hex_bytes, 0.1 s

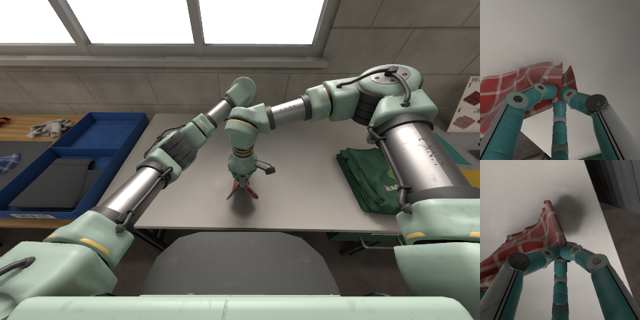R 9 475 319, 0 100 1, -87 1 -50, 3, tips 0 -9 147, 7 5 148, -9 6 146. L 14 476 493, 1 100 0, 1 0 100, 3, tips 0 6 148, 10 -6 147, -9 -6 147. Base. Head 0 49. Camera 1462, 0 75 66, 100 0 0

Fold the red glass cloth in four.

8077AE7F68177F6748D8B80080080080080080080080080085081C7F77DE7D7734D5F800800800800800800800800800800800800800800
